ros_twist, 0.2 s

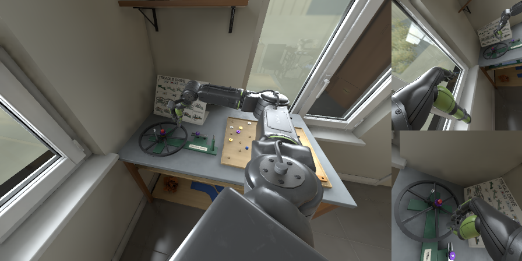R 528 -417 184, -1 -2 -100, 100 -2 -1, 9, tips 16 34 124, 24 55 125, 6 60 126, -10 43 56, -22 42 51. L 206 270 500, 24 -11 -97, -87 43 -26, 96, tips 15 12 123, 21 -106 124, 4 -106 125, -13 -107 122, -28 -104 102. Base. Head -48 42. Camera 77 -63 618, 50 -55 -67, -74 -67 0

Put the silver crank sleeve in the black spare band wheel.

right_twist: {linear: {x: 0.175, y: 0.171, z: 0.033}, angular: {x: -0.02, y: -0.02, z: 0.15}}
right_gripper: {position: 0.000}
right_thumb: {thumb_x: 0.000, thumb_y: 0.000, thumb_z: 0.000}
right_index: {index_x: 0.000, index_y: 0.000, index_z: 0.000}
right_middle: {middle_x: 0.000, middle_y: 0.000, middle_z: 0.000}
right_ring: {ring_x: 0.000, ring_y: 0.000, ring_z: 0.000}
right_little: {little_x: 0.000, little_y: 0.000, little_z: 0.000}
left_twist: {linear: {x: 0.000, y: 0.000, z: 0.000}, angular: {x: 0.00, y: 0.00, z: 0.00}}
left_gripper: {position: 0.096}
left_thumb: {thumb_x: 0.000, thumb_y: 0.000, thumb_z: 0.000}
left_index: {index_x: 0.000, index_y: 0.000, index_z: 0.000}
left_middle: {middle_x: 0.000, middle_y: 0.000, middle_z: 0.000}
left_ring: {ring_x: 0.000, ring_y: 0.000, ring_z: 0.000}
left_little: {little_x: 0.000, little_y: 0.000, little_z: 0.000}
cmd_vel: {linear: {x: 0.000, y: 0.000}, angular: {z: 0.00}}
head: {pan: 0.00, tilt: 0.00}
